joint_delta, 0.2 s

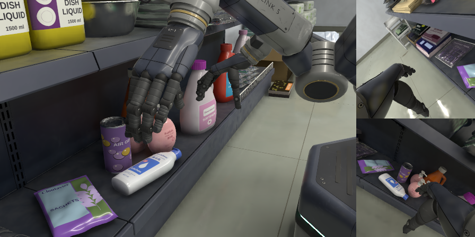R joints -15 10 -3 105 -3 -72 19, 494 -66 211, 9 17 -98, 99 4 10, 96, tips 15 -9 124, 21 102 125, 4 103 125, -12 103 122, -28 102 103. L joints -37 48 56 105 -66 -97 36, 459 328 310, 6 -9 -99, -15 -99 7, 96, tips 15 12 123, 21 -106 124, 4 -106 125, -13 -107 122, -28 -104 102. Torso joints 69. Camera 223 730 487, 42 -83 -37, -90 -44 -2

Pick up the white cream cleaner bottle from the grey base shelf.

R469519490390468628620499t500500500i500500500m500500500r500500500
